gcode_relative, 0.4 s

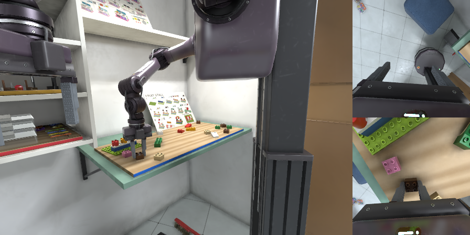R 392 -85 35, 0 0 -100, -78 -63 0, 32. L 348 351 259, 0 0 -100, 0 -100 0, 110. Base. Camera 100 560 308, 19 -97 -17, -98 -19 -4

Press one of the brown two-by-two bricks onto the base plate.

T1 G91 G1 X0.1 Y0.2 Z4.4 A0.0 B0.0 C0.0 S0.0
